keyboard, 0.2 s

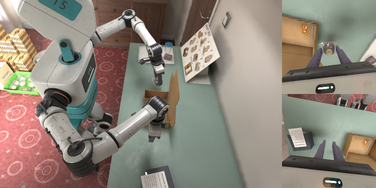R 91 764 344, 0 100 -1, 5 0 100, 30. L 158 815 764, 19 98 7, -29 -1 96, 59. Base. Camera 927, 4 78 62, 100 -5 0

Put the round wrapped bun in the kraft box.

L> d3 r6 s54 e7 x2
